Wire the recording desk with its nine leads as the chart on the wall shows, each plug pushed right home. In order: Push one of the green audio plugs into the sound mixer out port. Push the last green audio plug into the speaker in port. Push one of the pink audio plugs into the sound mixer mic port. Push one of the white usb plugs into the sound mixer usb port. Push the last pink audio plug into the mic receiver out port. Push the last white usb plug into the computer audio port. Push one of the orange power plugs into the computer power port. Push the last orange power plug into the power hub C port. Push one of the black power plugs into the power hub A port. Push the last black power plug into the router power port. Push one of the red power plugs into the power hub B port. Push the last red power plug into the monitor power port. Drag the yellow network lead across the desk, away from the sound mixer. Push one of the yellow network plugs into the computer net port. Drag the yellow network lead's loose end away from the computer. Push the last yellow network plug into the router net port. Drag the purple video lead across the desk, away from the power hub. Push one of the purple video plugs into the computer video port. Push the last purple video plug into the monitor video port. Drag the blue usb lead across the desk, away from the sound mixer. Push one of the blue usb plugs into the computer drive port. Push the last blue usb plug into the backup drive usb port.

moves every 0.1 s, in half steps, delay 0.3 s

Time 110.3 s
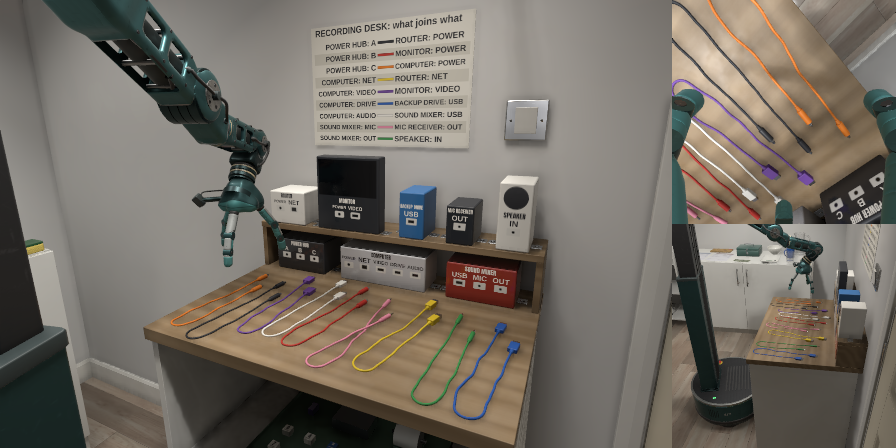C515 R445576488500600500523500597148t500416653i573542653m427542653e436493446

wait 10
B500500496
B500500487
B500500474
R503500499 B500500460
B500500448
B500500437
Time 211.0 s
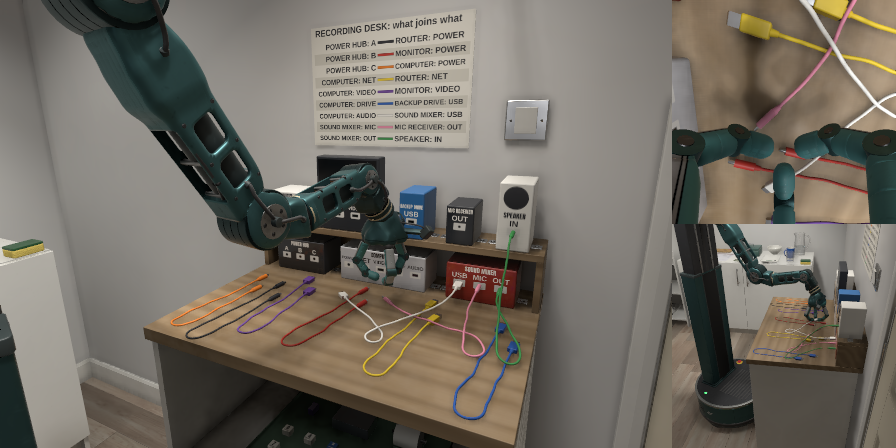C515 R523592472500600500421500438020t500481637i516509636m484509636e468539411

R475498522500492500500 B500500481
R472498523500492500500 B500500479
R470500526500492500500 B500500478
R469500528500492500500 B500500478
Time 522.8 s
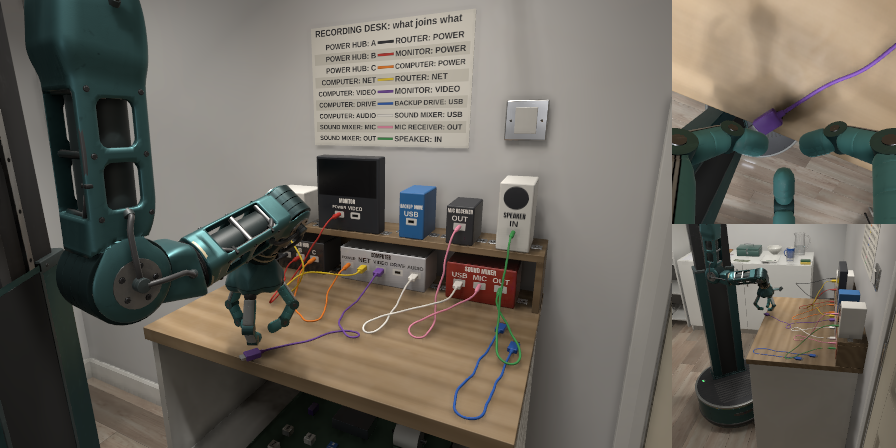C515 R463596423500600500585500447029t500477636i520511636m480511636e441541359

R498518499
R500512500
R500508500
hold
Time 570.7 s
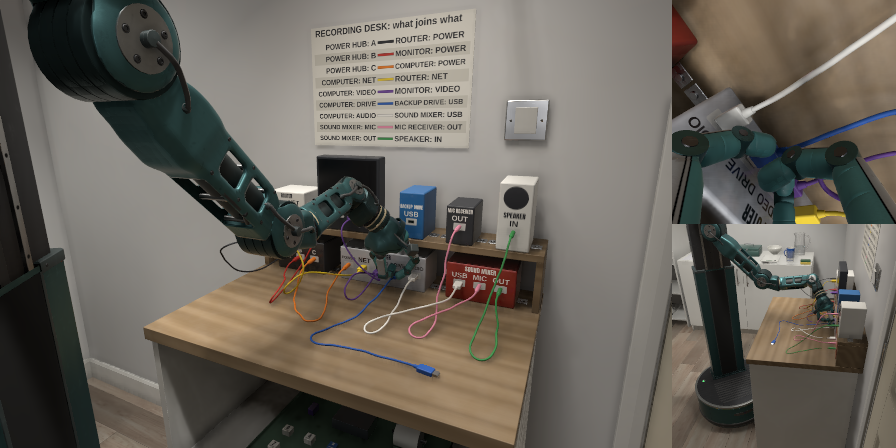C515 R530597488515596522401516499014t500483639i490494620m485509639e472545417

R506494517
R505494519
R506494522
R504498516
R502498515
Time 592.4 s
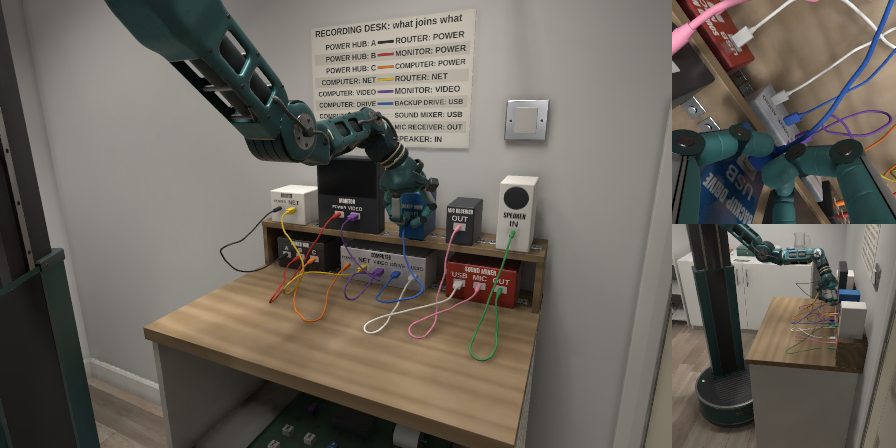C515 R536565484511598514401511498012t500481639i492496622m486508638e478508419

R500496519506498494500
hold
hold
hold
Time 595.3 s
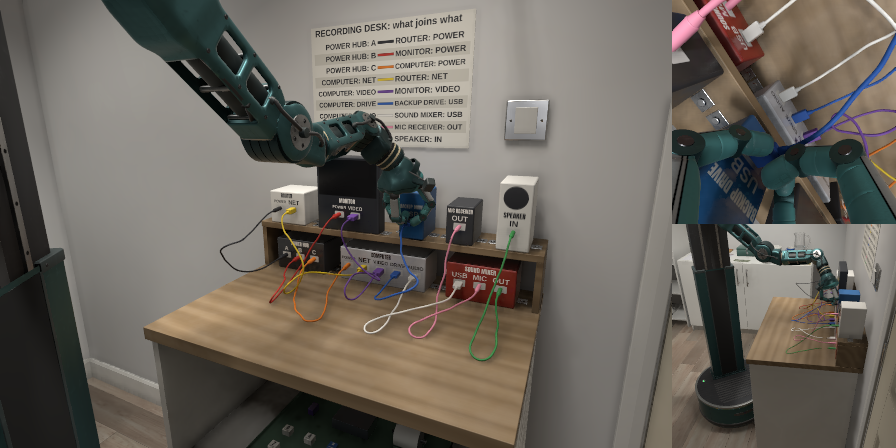C515 R537565486515597517401516498012t500481639i492496621m486508638e477508420

hold
R499498521
R497498517
R495498513
R494498510
R491498507
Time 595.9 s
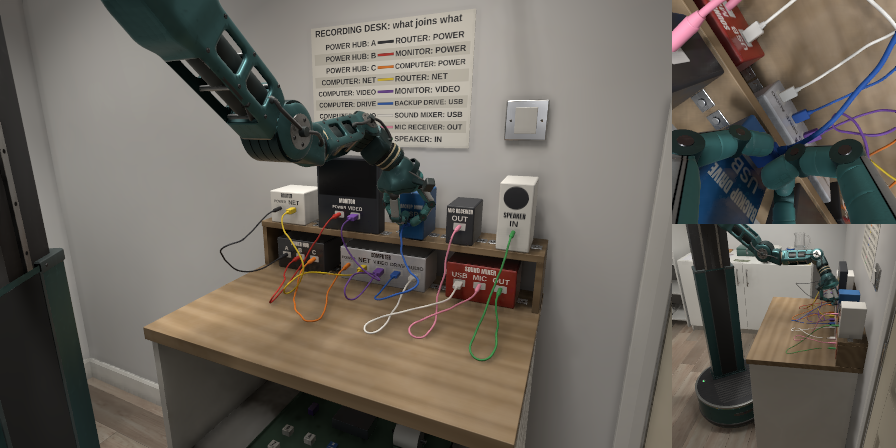C515 R537565486516597518401516499012t500481639i492496621m487508638e477508420

R489498503
Ri500500501m528484470
hold
hold
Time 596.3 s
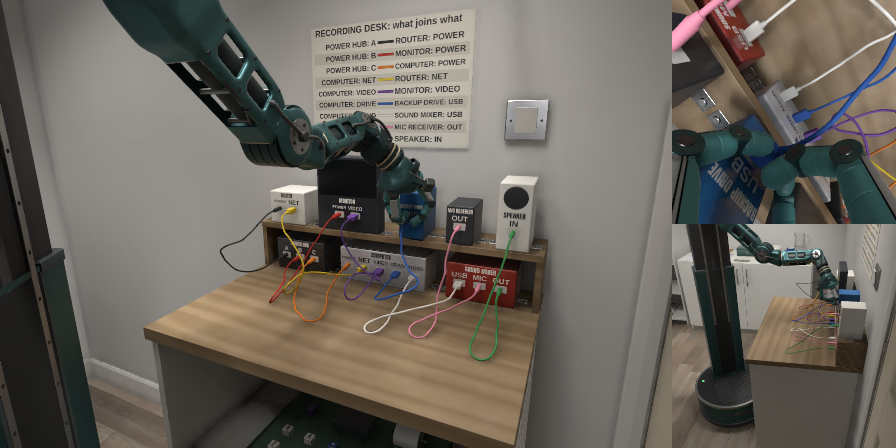C515 R537564486516597518401516498012t500481639i492496621m487508638e476510419

Rt500525479m527484471
Rt500513491m515491488
Rt500499500m501500500
Ri501501500m499500500
R491500504t500498499i502501500m498501500
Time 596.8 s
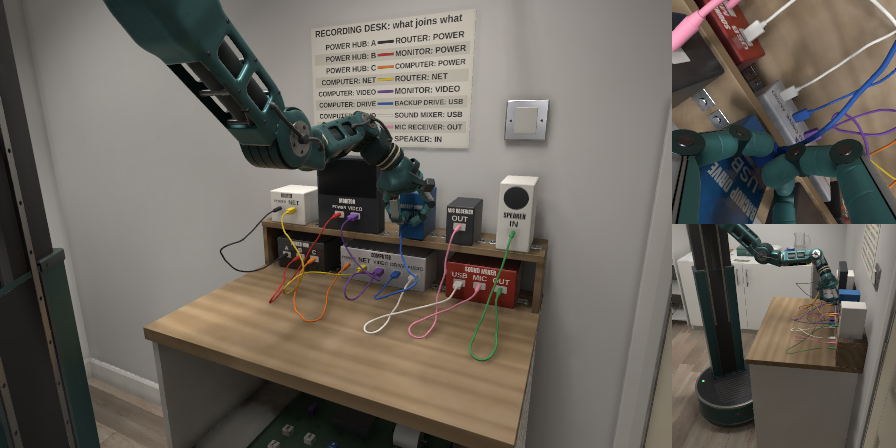C515 R537564486516597518401516499012t500481639i492496622m486508638e476510419

Rt500499499i503502500m497502500
Rt500498499i503502501m496502500
Rt500496497i516509508m493504499
Rt500498496i519511511m496502499
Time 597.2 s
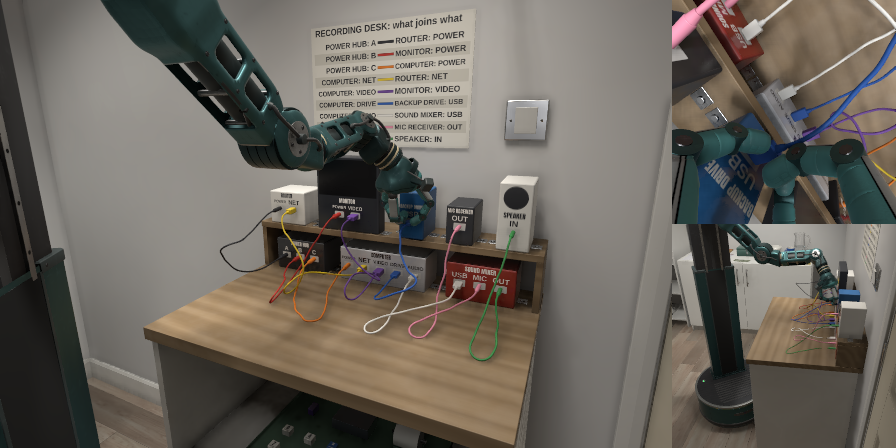C515 R536564486516597518401516498014t500478640i493496621m486508638e476510418

Rt500500496i518510511m499501499
R501500498t500503498i511506508
Rt500504498i506504504
Rt500504498i504502502
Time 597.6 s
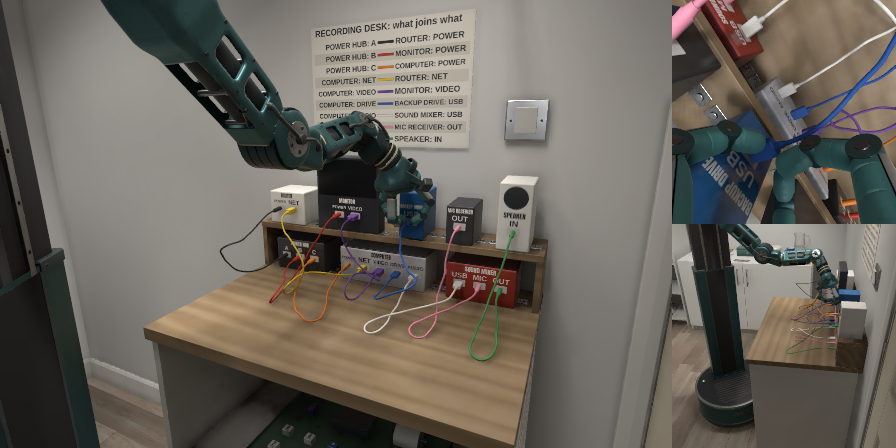C515 R535564487515597519401516498023t500473637i509505630m480511637e476510418

R498500499t500504499i504502502
R497500501t500504499
R496496500t500504499i503502502
R493490496i503502502
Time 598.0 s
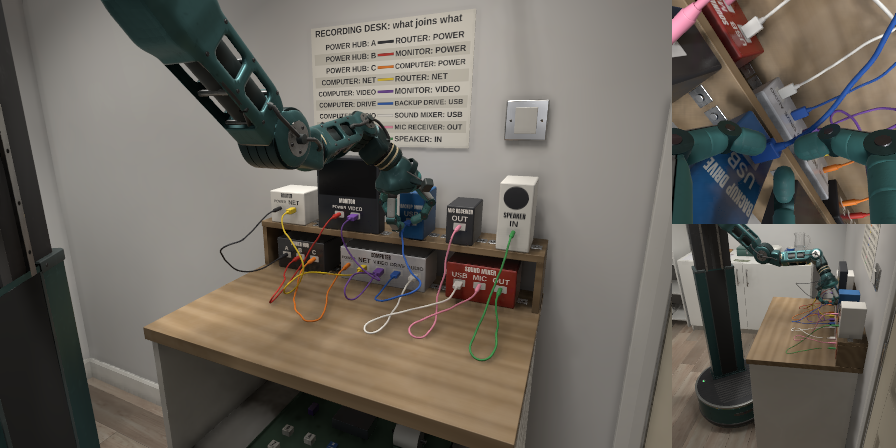C515 R536564487515597519401516498027t500475636i517510635m481511636e476510418

R490486489t500504498
R490486482t500502500i501500501
R488488470i499499499
R490490459t500500501
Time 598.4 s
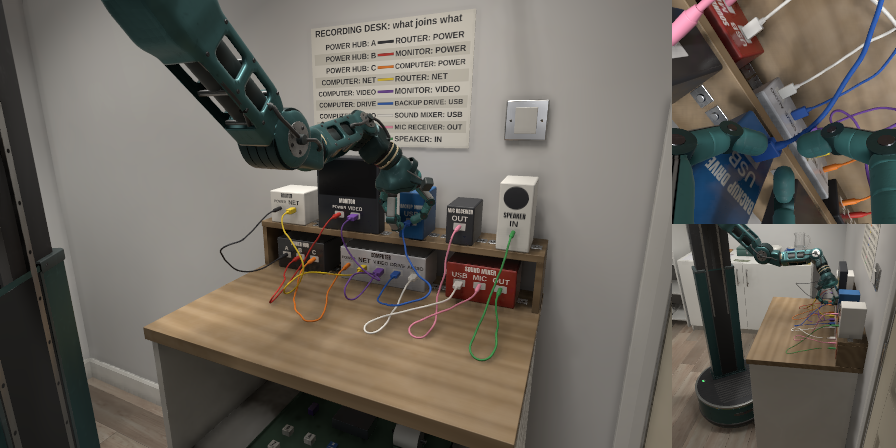C515 R535564486515597519401516498028t500477636i519511637m481511636e476510418

R491496445
R493500438
R493502449
R496500475
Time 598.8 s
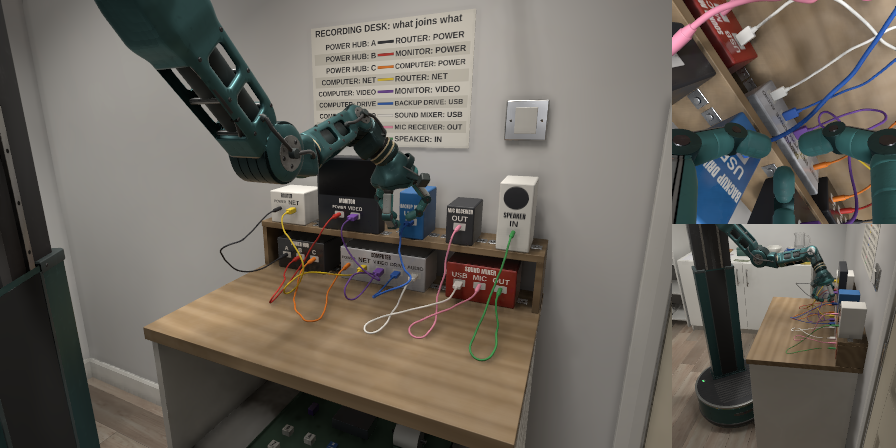C515 R533561479516597519401516498026t500479636i519511637m481511636e472518411

hold
R502500501
hold
hold
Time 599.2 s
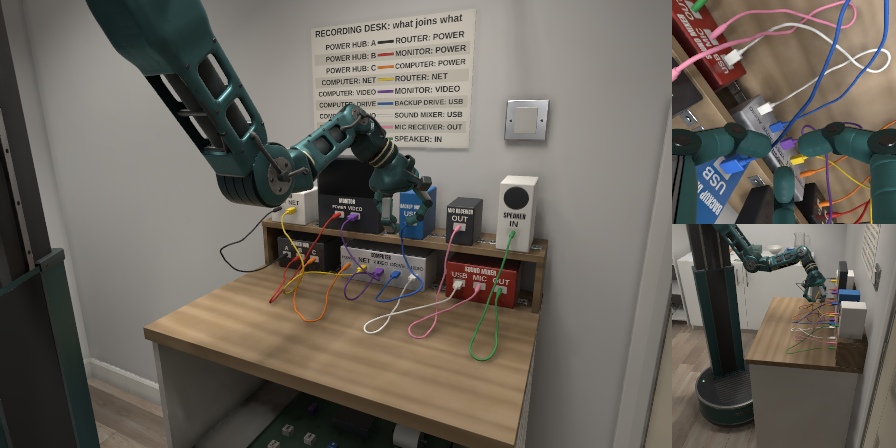C515 R532561471515597519401516498026t500479636i519511636m481511636e470522406

hold
hold
R486474468t500495500i504502500m496502500
R477448437t500489501i509505500m491505500
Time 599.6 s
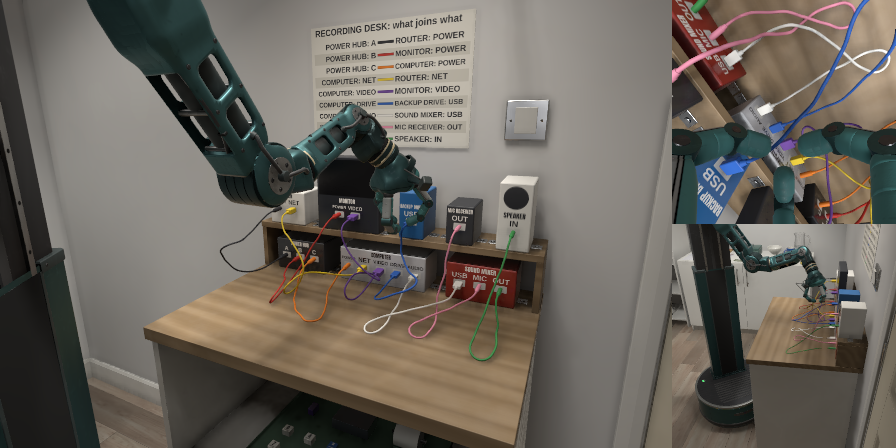C515 R532561471515597519401516498026t500479636i519511636m481511636e471522406

R483444420502504504500t500486505i513507507m487507507
R500454421507508509500t500489507i511506508m489506508
R521470429511514513500
R536482440515518518500
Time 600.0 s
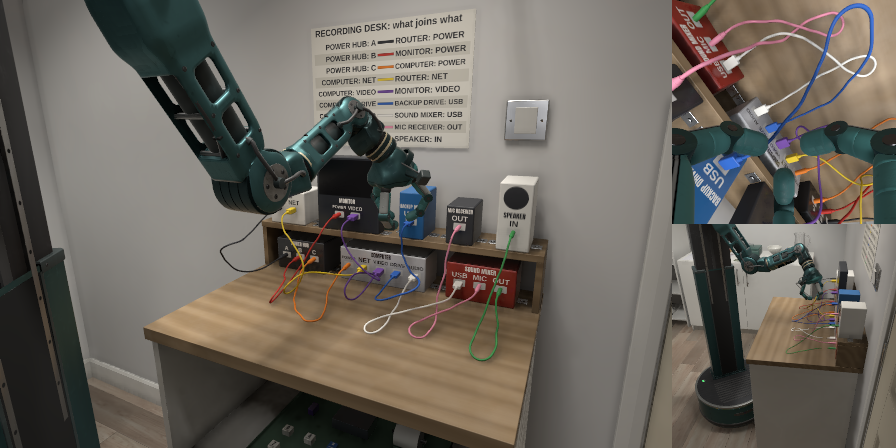C515 R529554464516597519401516498040t500471637i524514637m476514637e468526400

R544490445517520519500t500499501
R548492447518520520500
R549492445518520520500
R547492444518520517500
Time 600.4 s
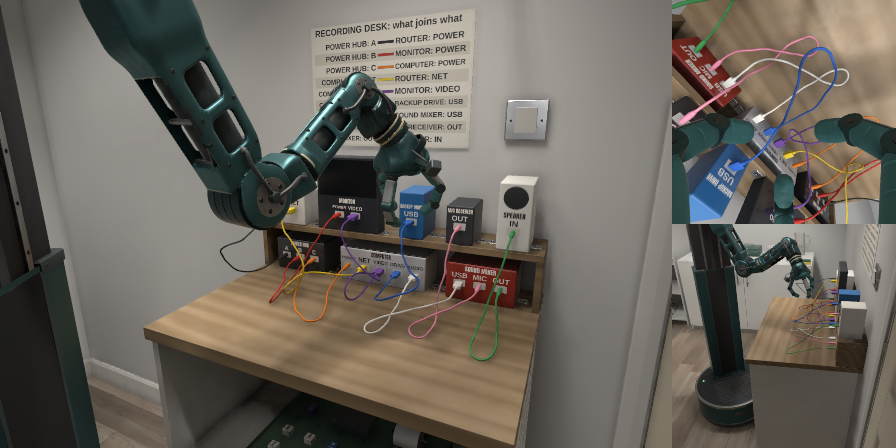C515 R533549450508596526401506509059t500463643i533519644m467519644e472527393

R547492444518520517500
R544494449518518517500t500499501
R531496467511512513500
hold
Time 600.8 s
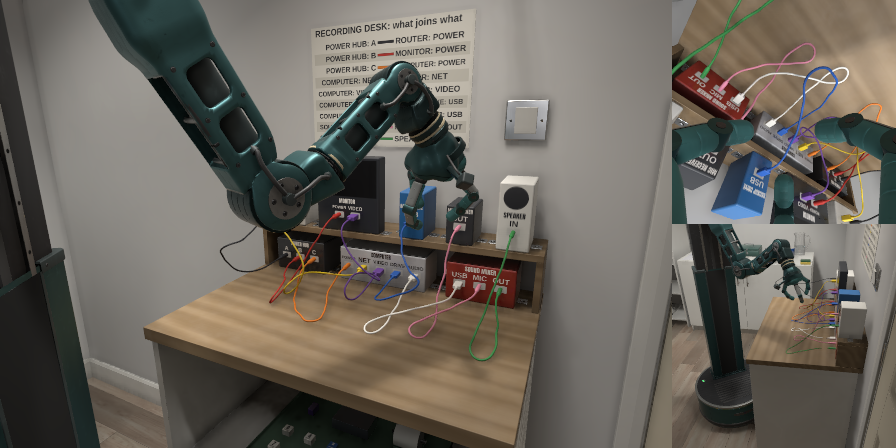C515 R543547439500593538403491523059t500462644i533519644m467519644e480525388

hold
hold
hold
hold
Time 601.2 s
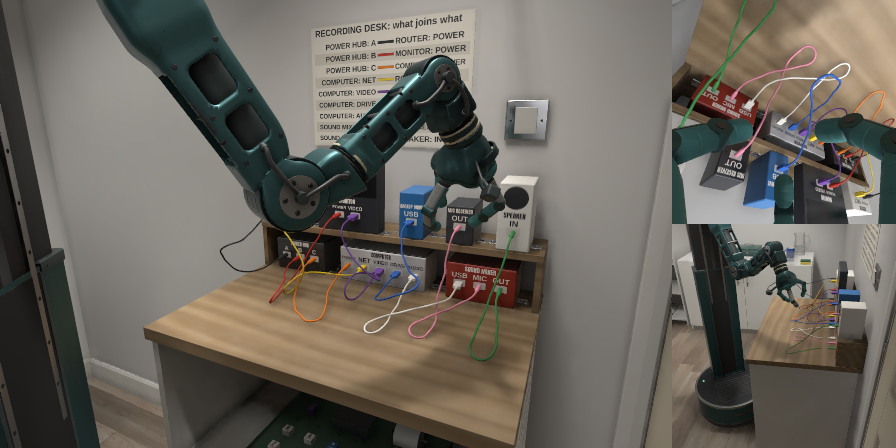C515 R548546433496590544406482529060t500461645i533519644m467519644e483524386

R501500498t500495507i505503508m495503508
Rt500490507i510506508m490506508
Rt500485506i513508506m487508506
Rt500483502i514508502m486508502
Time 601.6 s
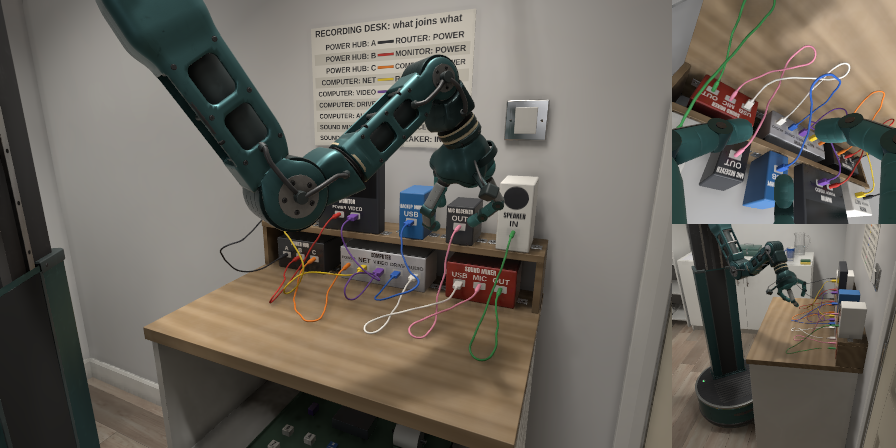C515 R548546434496590544406482529060t500461645i533519645m467519645e483524386

Rt500483500i515509500m485509500
Rt500483500i515509500m485509500
Rt500483500i516509500m484509500
Rt500485501i516509500m484509500
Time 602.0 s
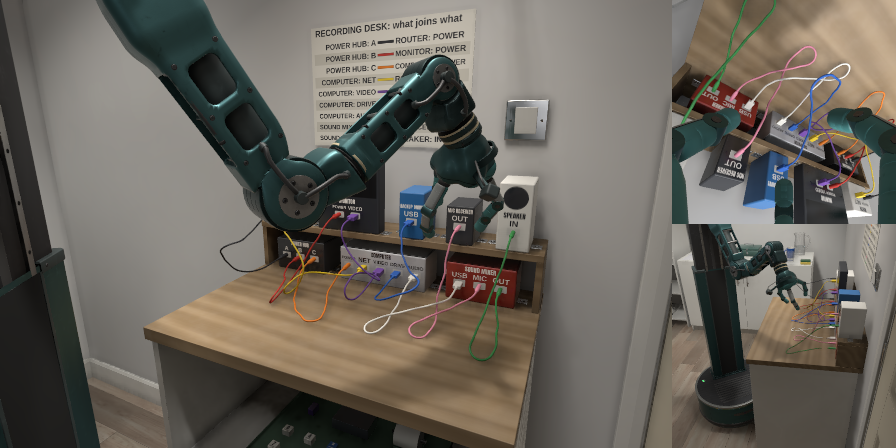C515 R548546434496590544406482529097t500442653i549528653m451528653e483524386

Rt500488500i511507499m489507499
Rt500493499
Rt500496499i502501500m498501500
Rt500499500
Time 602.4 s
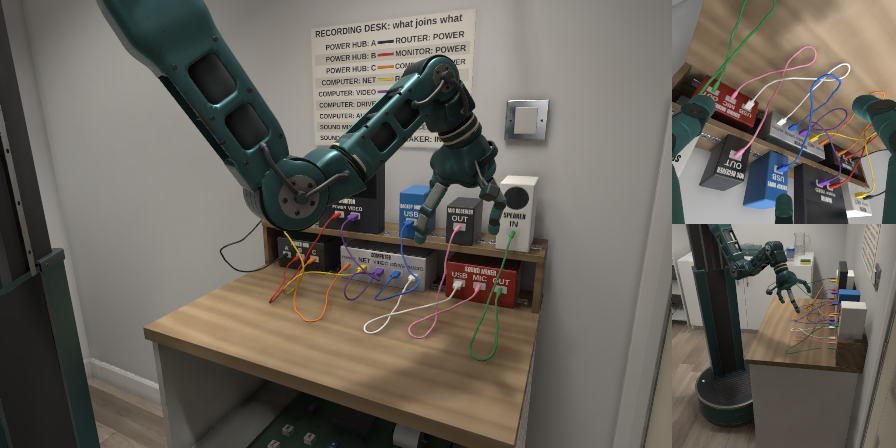C515 R548546434496590544406482529144t500421653i570540653m430540653e483524386

hold
hold
hold
hold
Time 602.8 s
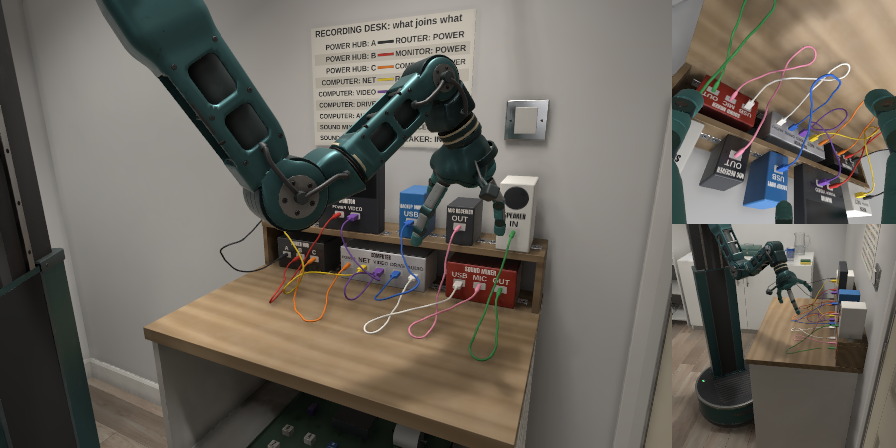C515 R548546434496590544406482529148t500416652i573542652m427542652e483524386

hold
hold
hold
hold
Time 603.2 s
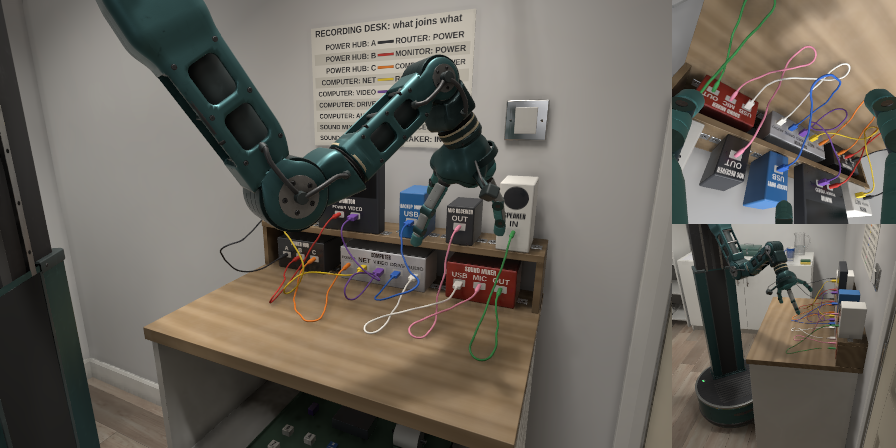C515 R548546434496590544406482529148t500416653i573542653m427542653e483524386

hold
hold
hold
hold
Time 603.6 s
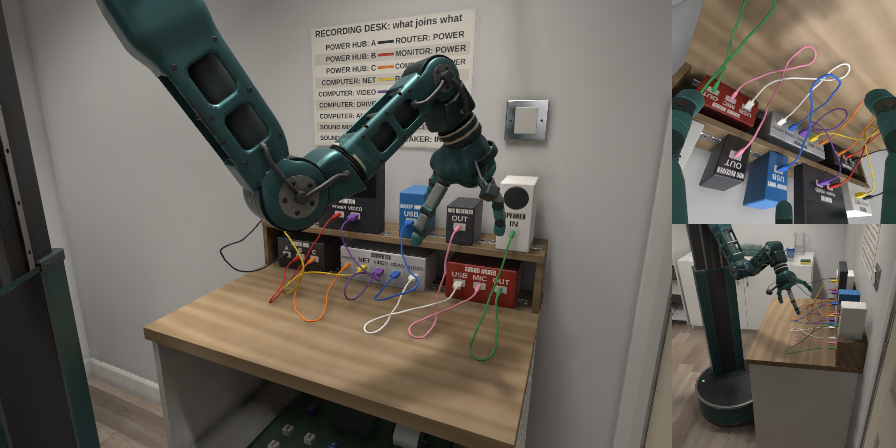C515 R548546434496590544406482529148t500416653i573542653m427542653e483524386

done
